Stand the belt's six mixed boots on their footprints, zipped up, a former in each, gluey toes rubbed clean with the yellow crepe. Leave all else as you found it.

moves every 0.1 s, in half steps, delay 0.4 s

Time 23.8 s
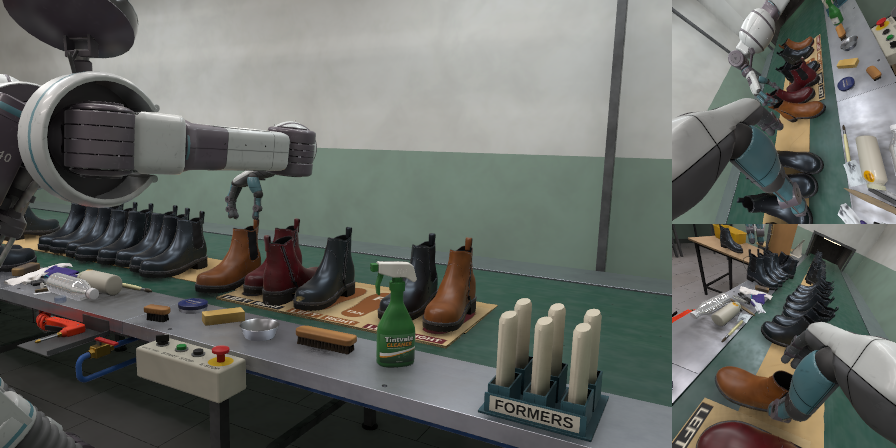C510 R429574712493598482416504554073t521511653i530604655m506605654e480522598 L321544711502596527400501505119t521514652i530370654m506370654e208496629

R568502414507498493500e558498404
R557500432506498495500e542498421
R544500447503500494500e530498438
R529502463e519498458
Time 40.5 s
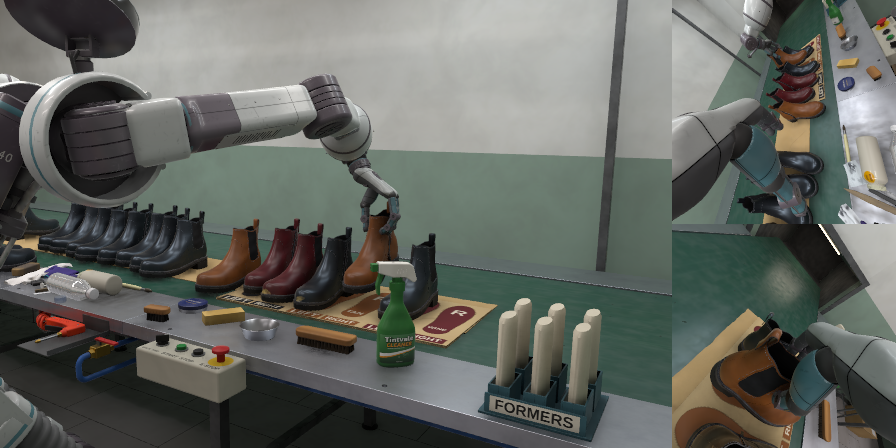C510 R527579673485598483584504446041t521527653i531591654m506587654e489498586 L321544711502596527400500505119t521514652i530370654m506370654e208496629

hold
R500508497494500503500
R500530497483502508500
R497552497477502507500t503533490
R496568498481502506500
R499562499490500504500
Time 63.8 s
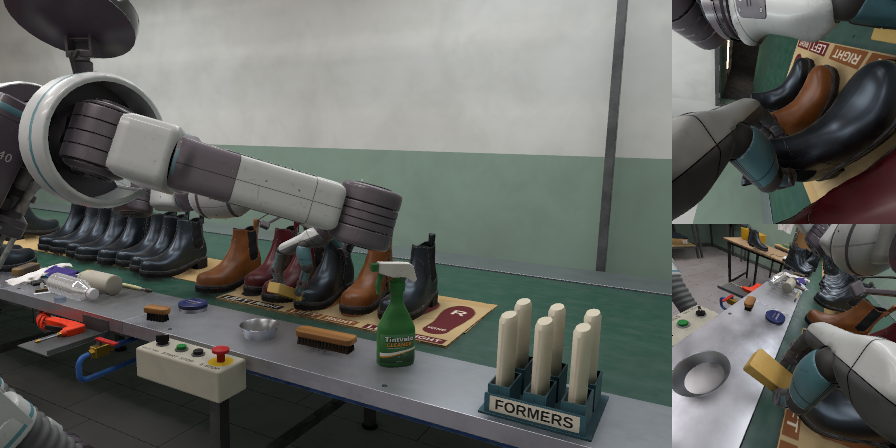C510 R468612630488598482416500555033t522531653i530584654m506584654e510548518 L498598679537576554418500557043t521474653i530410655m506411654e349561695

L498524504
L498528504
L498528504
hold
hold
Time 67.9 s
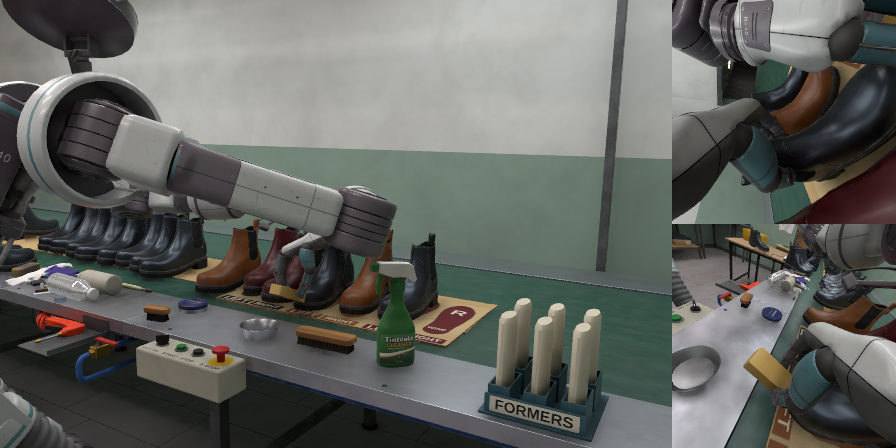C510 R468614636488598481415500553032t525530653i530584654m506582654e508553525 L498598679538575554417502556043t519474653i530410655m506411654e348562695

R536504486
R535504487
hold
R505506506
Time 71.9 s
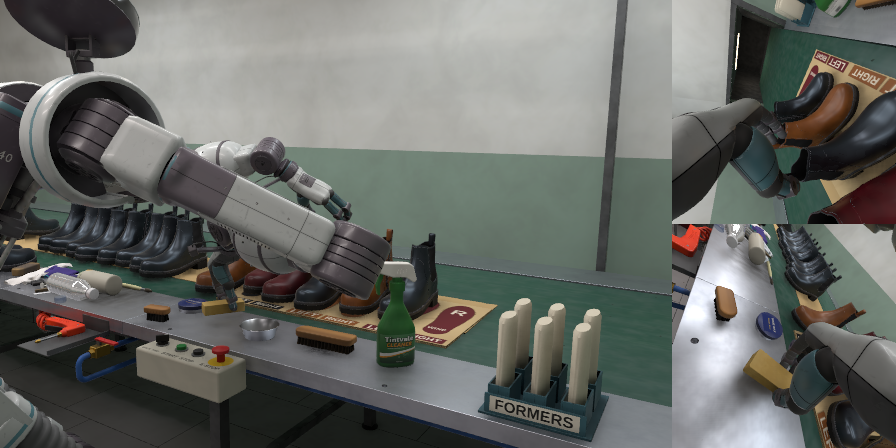C510 R429620626519598509459499591033t521530653i530583654m506583654e503567508 L493574674536576554416501555075t521489653i530394655m506394655e349551699

R503520497
R506538497t503525493i499483495m501489496
R504538496499500499500t503520495i499486496m501491497
R501522499t502516496i499488497m501492497
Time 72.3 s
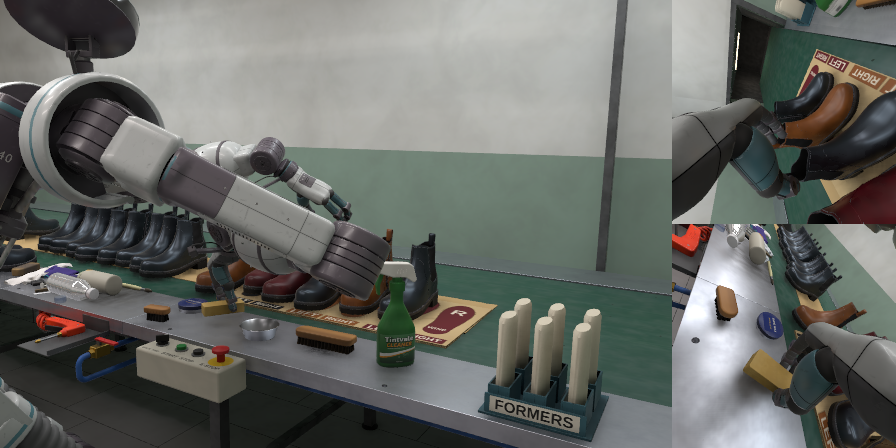C510 R429620625519598509459500591033t521530653i530583654m506583654e503567508 L493574674536576554416501555075t521489653i530394655m506394655e349551699

R500508500t501514497i499490498m500494498
Rt501513498i500492498
Rt501512498m500495498
Rt501512498i500493498
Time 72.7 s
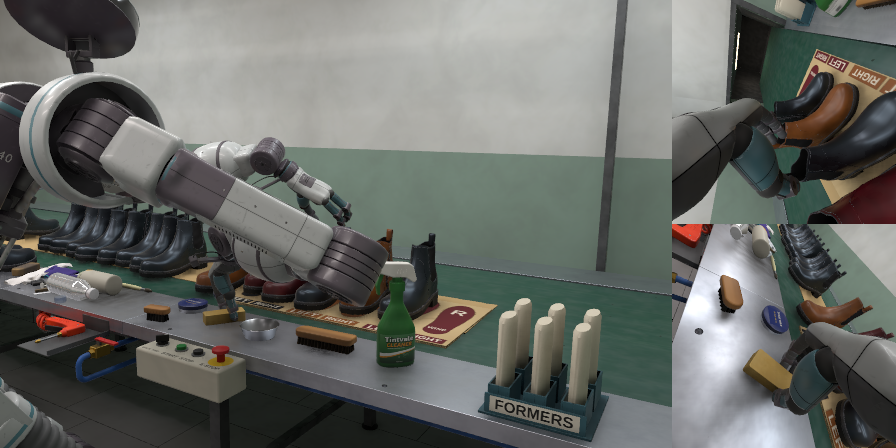C510 R430626625519598509459500591034t522529653i530584654m506583654e502569506 L493574674536576554416501555075t521489653i530394655m506394655e349551699

Rt501509499i500495499m500497499 L503500503497500500500t500496500i500502500m500502500
Rt500503500i500498500m500499500 L502500514489496499500t500492500i500505500m500505500
Rt500499500i499500500m500500501 L504500529478492496500t500489500i500509500m500509500
R500502500i500501500m500501500 L504502540468488494500t500488500i500510500m500511500
L504502545464488493500t500490500i500511500m500511500
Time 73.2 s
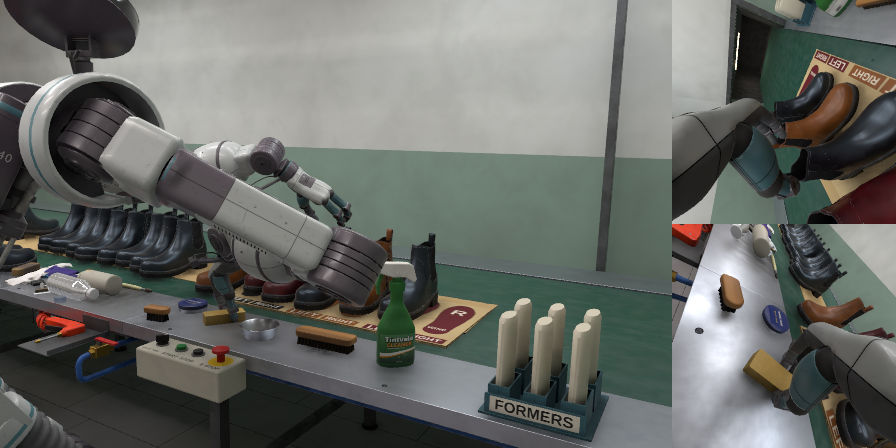C510 R430626625519598508459500591035t521528653i530584654m506584654e502569506 L493574674536577553416502555074t521489653i530395655m506395655e349551699

R501498501t500499500m500501499 L504502543466488493500t500491500i500511500m500511500
Rt500498500i500502500m500503500 L504500537472490493500t501500500i500502500m500501500
R500492500t500494500i500508500m500508500 L503500524479492495500t501489498i500508498m500505498
R499484499t500491500i500512500m500511501 L501502516489496497500t500501500i500502500m500503500
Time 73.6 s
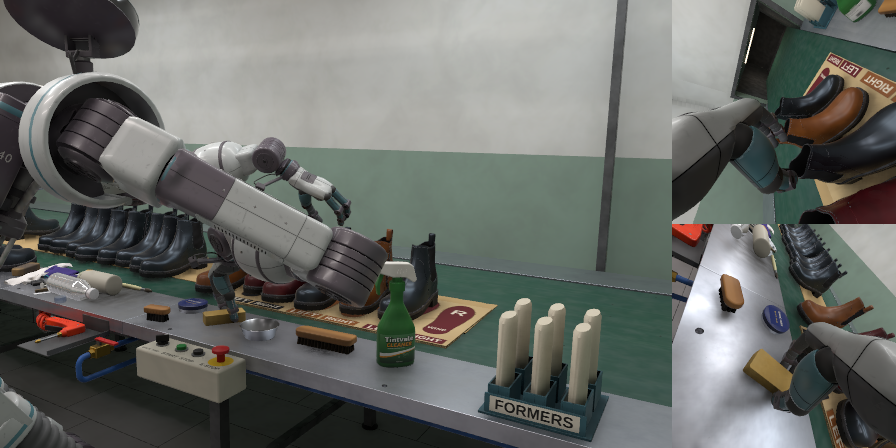C510 R430626625519598508459500591039t521526653i530586655m505585654e502569506 L494574681535585539413514547049t521476653i530406655m506407655e346553699

R500462500t500490500i500512500m500512500e513478505 L501502507496498498500t500498500i500504500
R503440503t500490500i500511500m500511500e516468512 Lt500495500i500503500m500502500
R515412511496506501500t500490500i500510500m500511500e522454524 Lt501480496i499512497m500506498
R532394520490512504500t500490500i500511500m500511500e525442537 L500500500500500500500t500500501i500500501m500501500
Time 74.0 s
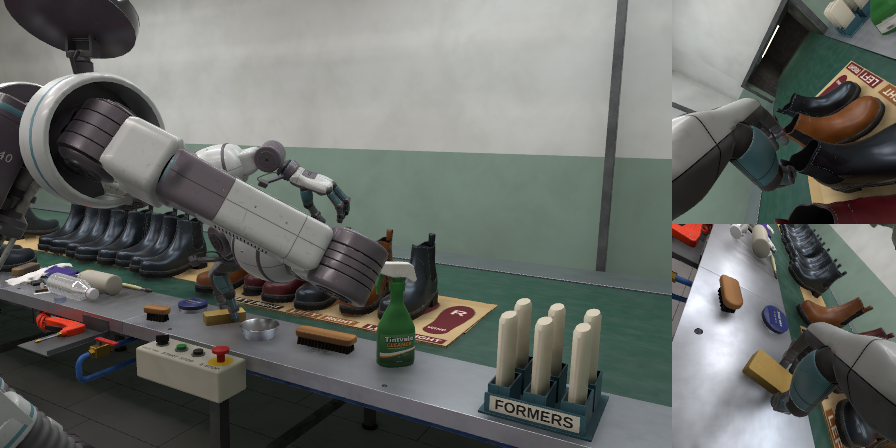C510 R430624625519598508459500591052t521520653i530593655m505593654e502569506 L495575686536589527411524539034t522468652i530415654m506413654e344556699

R558388537483522505500t500489500i500511500m500511500e527430554 Li500496501m500499501
R577394549474530507500t500489500i500511500m500511500e524428565
R588396555471534507500t500489500i500511500m500511500e519426569
R591398555473534509500t500489500i500510500m500511500e515428564 L500500500
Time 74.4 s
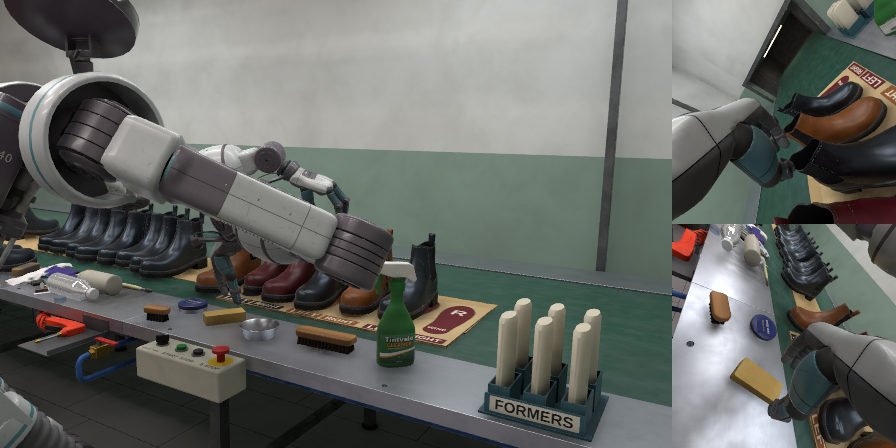C510 R433608627519598505462502593078t521508653i530607655m505607655e506560511 L495574686536589527411525539018t522458651i529421653m506418653e344556699

R594404555477536507500t501490499i500510499m500511500
R599412556485538508500t501492499i500508499m500509500
R609428557501540504500
R616448556518542502500e505480485
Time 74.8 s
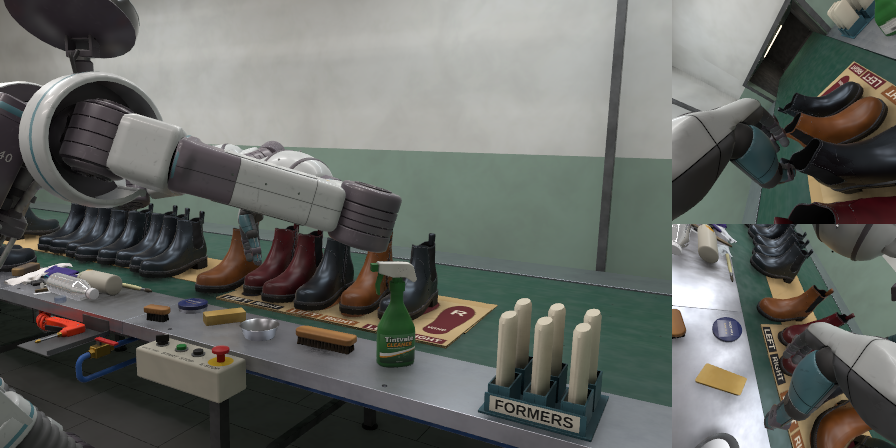C510 R449586635512598484483518597107t521494653i530622655m505621655e511545523 L495574687536589527411524539033t522468654i530415654m506415655e344556699

R615478552537540499500e504506451
R608504545551538494500e501532424
R596528537560536491500
R586536532564532490500
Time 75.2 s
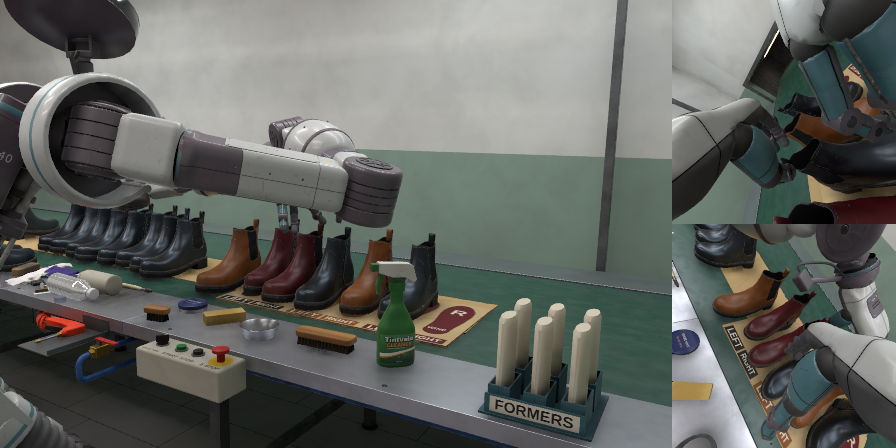C510 R471571647501598481509519598119t522486652i530628654m505630655e512537527 L495574687536589527411525539033t522468654i530415654m506415655e344556699

R576538530560528489500
R564540528553524490500m500502499
R550534525546518491500
R539530519536514492500
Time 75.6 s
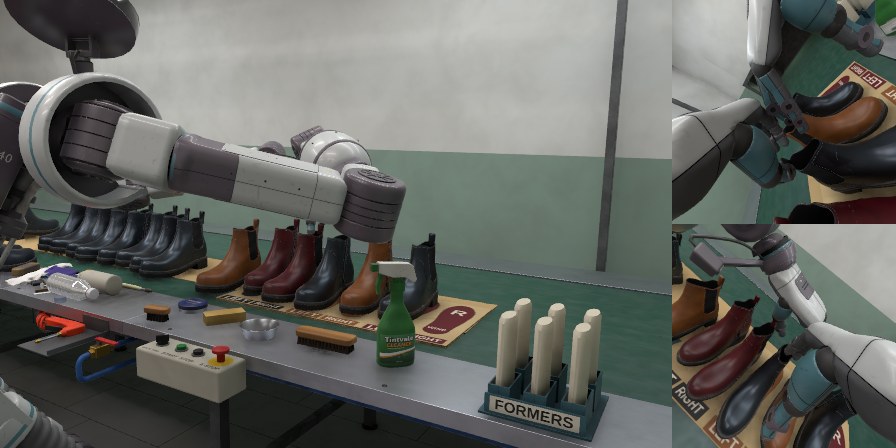C510 R492574657505598519535481592119t522486652i530628654m506629655e510547512 L495574686536589527411525538034t522469654i530414654m506415655e344556699

R526520511526510493500
R515516508517508495500e483534491
hold
R500504500504502499500
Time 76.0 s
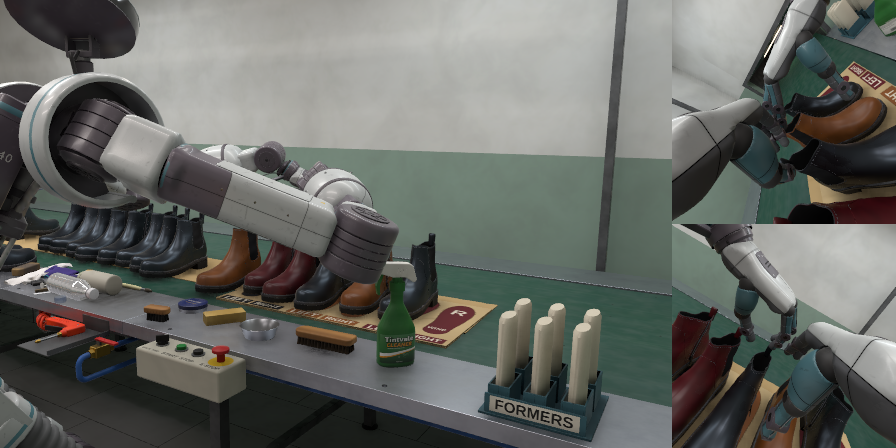C510 R504579663515587546545452575119t522486652i530627654m505631654e505561504 L495574686536589527411525539034t522469654i530414654m506415655e344556699

hold
R500502500
hold
Re511476501
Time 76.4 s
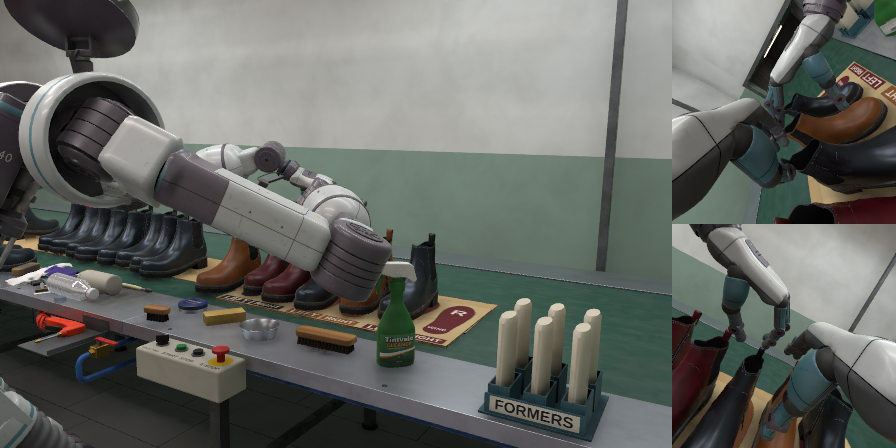C510 R507581664518583553547446569119t522486652i530627654m505631654e503566503 L495574686536589527411525539034t522469654i530414654m506415655e344556699

Re521454500
Re524444500
Re521444500
Re520444501
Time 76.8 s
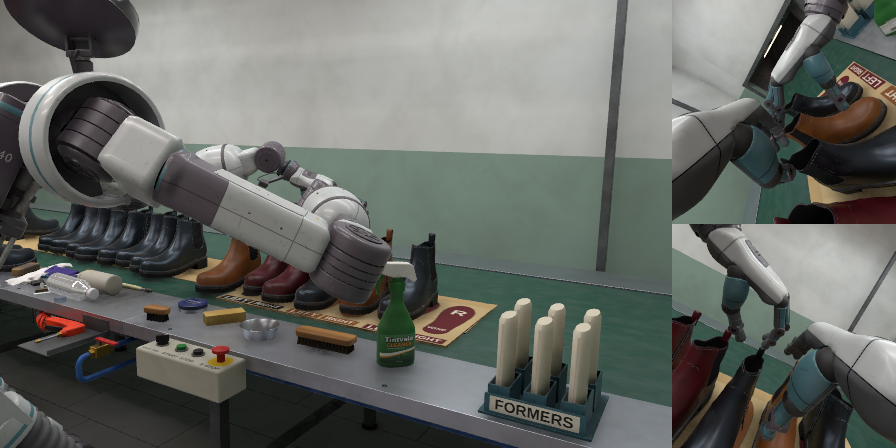C510 R506581664519583553547445569119t522486652i530627654m505631654e503565503 L495574686536589527411524539034t522469654i530414654m506415655e344556699

R501500499e518444502
Re517446504
Re515446505
Re514446506
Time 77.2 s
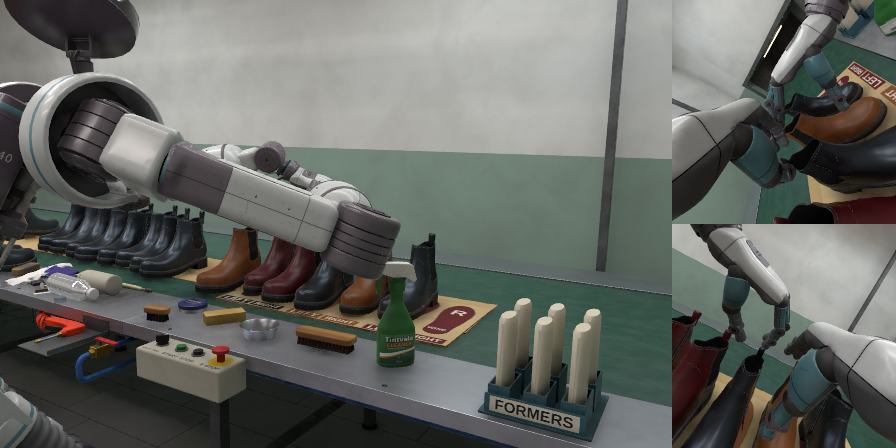C510 R506581664519583553547445569119t522486652i530627654m505631654e508553503 L495574686536589527411525539034t522469654i530414654m506415655e344556699

Re514444506
R500500497499500501500e512446508
Re509450510
Re508450512
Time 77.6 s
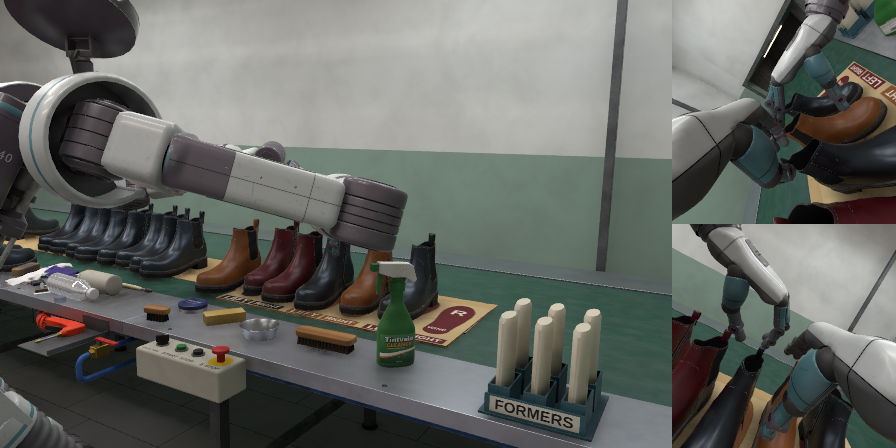C510 R507581664519582553547445569119t522486652i530627654m505631654e511542504 L495574686536589527411524539034t522469654i530414654m506415655e344556699

Re508446512
Re506446516
Re505446517
Re505444514
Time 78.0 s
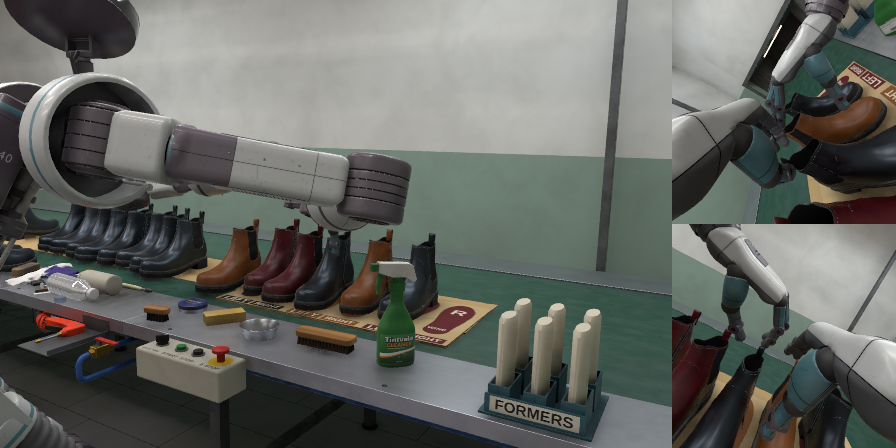C510 R506581664519583553547445569119t522486652i530627654m505631654e513532505 L495574686536589527411525539034t522469654i530414654m506415655e344556699

Re503444519
Re502444520
Re501444518
Re499442520
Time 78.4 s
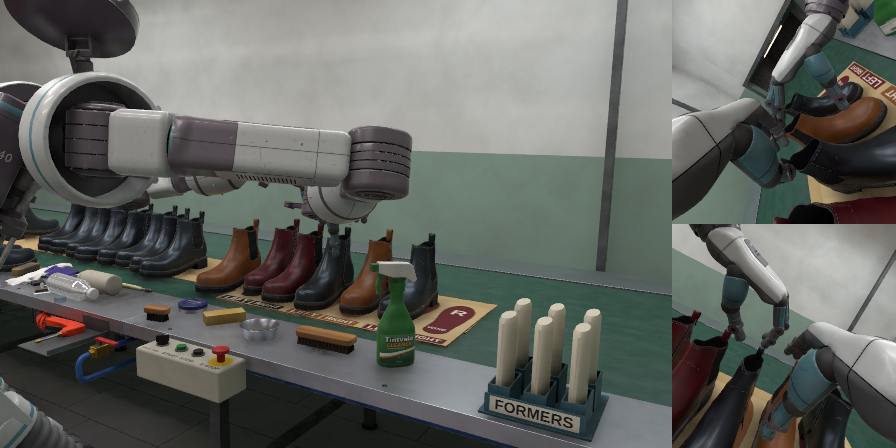C510 R506581664519583553547445569119t522486652i530627654m505631654e514521508 L495574686536589527411525539034t522469654i530414654m506415655e344556699

Re497446524
R500500500e496450522 Le499496501
Re496468517
hold
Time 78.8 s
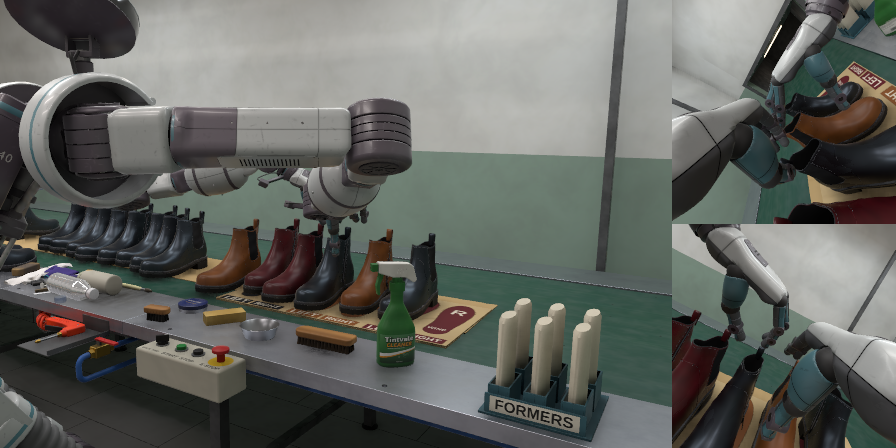C510 R506581664519582553547445569119t522486652i530627654m505631654e515510512 L495574686536589527411525539034t522469654i530414654m506415655e344556699

R501502499499500501500
hold
hold
R501518507499500499500 L499522499t500496500i500501500m500502500
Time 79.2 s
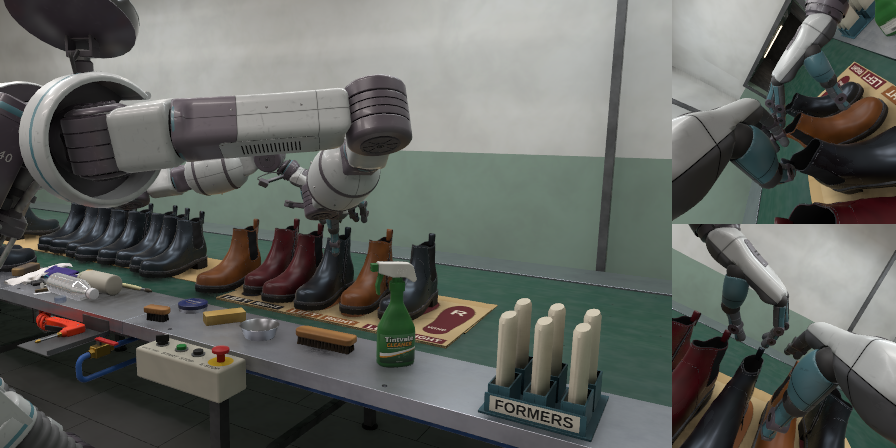C510 R506581664519583553547445569119t522486652i530627654m505631654e514503516 L495574686536589527411525539034t522469654i530414654m506415655e344555699

R504536516497500497500 L499544499t500493500i500504500m500505500
R505548520497498497500 L497564500m500505500
R506546522499498496500e500526527 L497566500t500494500i500504500m500505500
R503546519e499524531 L496562498t500495500i500504500m500505500
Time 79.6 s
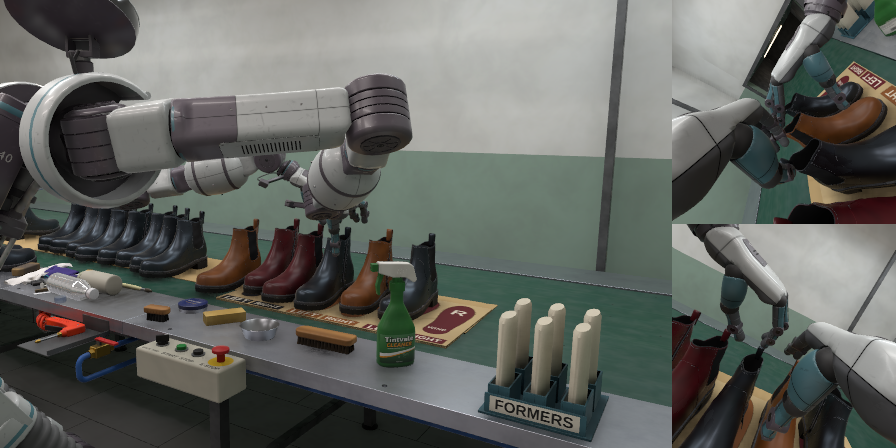C510 R507582664519583553547445569119t522486652i530627654m505631654e514504516 L495575686536589527411525539033t522468654i530415654m506415655e344556699

R503546519499500496500 L496550498t500495500i500504500m500505500
R503546519499500496500 L497534500t499495500i500504500m500506500
R506546519499500496500 L500524500t499495499i500504500m500501499
R506544519497500497500e497524527 L501514501t500495500i500504501m500501499
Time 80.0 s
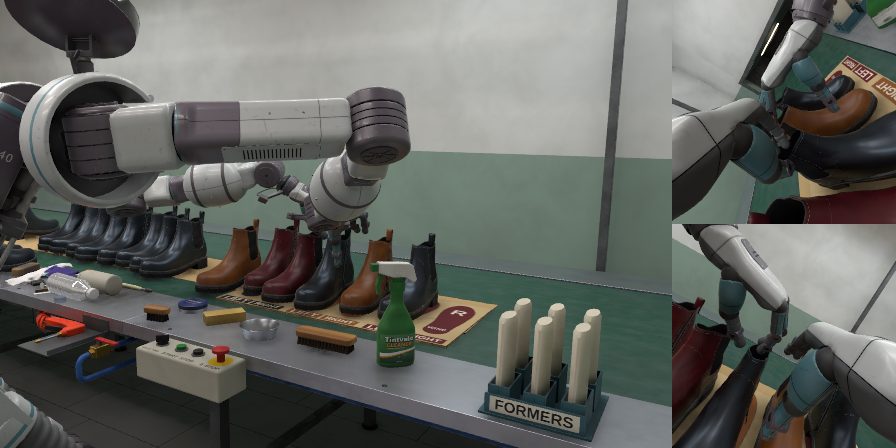C510 R508592669520583552545445571119t522486652i530627654m505631654e514509522 L495588686536589527411524539019t522460654i530420654m506422655e341562697

R503542519497498497500e496520531 Lt500495500i500503501
R502532514e496516522 Li500504500
R502524509500500497500e498514513 L500498500500498500500t500502500i500507500
Li500506500
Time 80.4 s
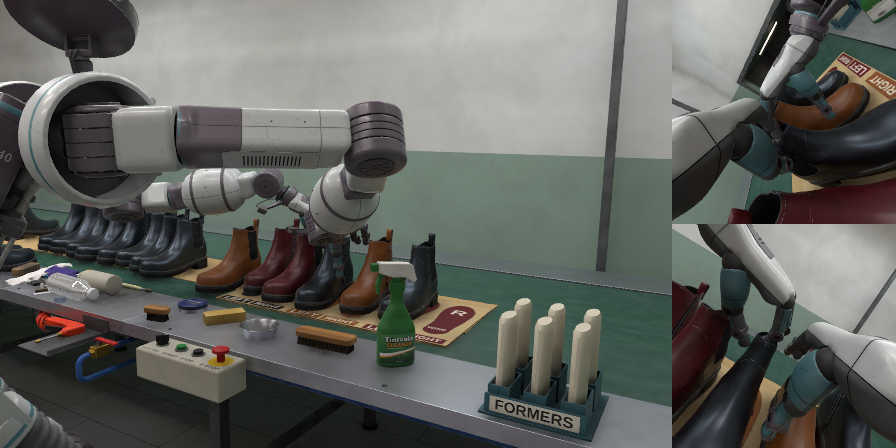C510 R509601672522583550544445572119t522486652i530627654m505631654e514515528 L494594686536589527411525539009t521454653i530426654m506423655e341564696

Li500506499
L500496500t501485495i500508496m500505498
R499500501 Lt503472490i500514493m501508497
Lt504464484i499520490m501511495
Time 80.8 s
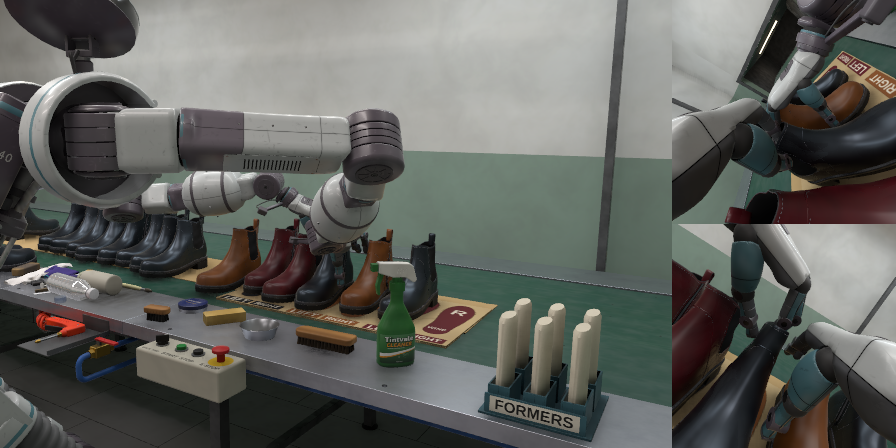C510 R510607675523583550542445572119t522486652i530627654m505631654e513518532 L494594686536589527411524538007t521454654i530431656m506423655e341565696

R500500500 Lt504467485
Lt505468486
L500494497i503521490
hold
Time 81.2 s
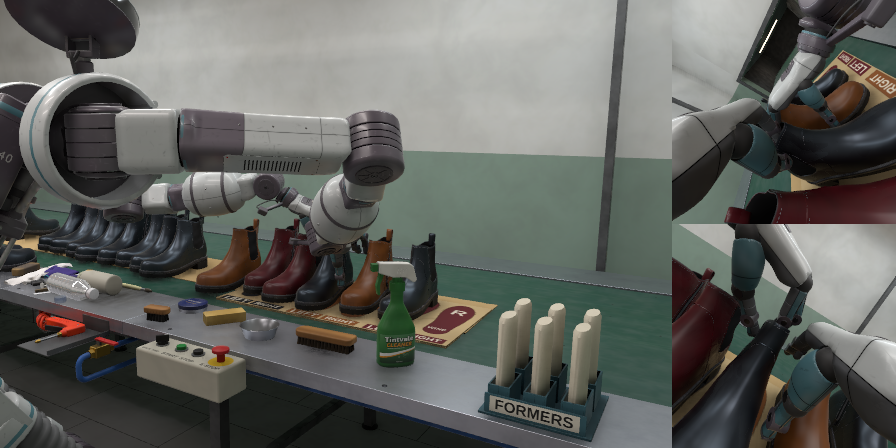C510 R509606675523583550542445572119t522486652i530627654m505631654e513518532 L494594686536589527411524538002t521451653i529433654m506425654e341565696

hold
L500500500
Li491518491
R502510509
